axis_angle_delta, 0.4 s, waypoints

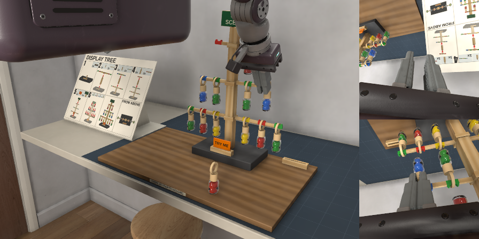R 559 -114 247, 50 1 -87, -1 100 0, 4. L 459 377 329, 44 -24 -87, 48 88 0, 21. Base. Camera -196 -438 432, 74 59 -32, 62 -78 -1

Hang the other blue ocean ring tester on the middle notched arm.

right position: 0.1 1.1 -0.8; rotation: 0.49 0.14 0.86 0.1; gripper: 0.0
left position: 0.0 0.0 0.0
base: 0.0 0.0 0.0
